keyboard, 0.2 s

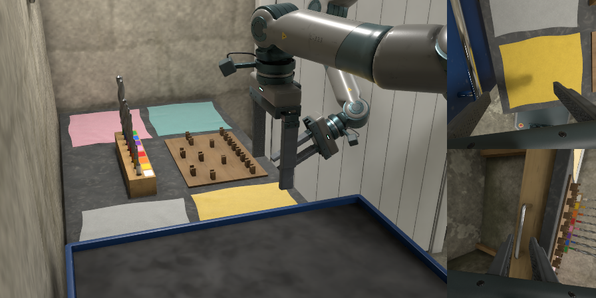R 149 623 1287, -85 47 -26, -45 -88 -14, 32. L 87 423 862, 0 100 0, -29 0 96, 128. Camera 1378, 0 41 91, 100 1 0

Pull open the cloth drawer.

R> a5 f3 s1
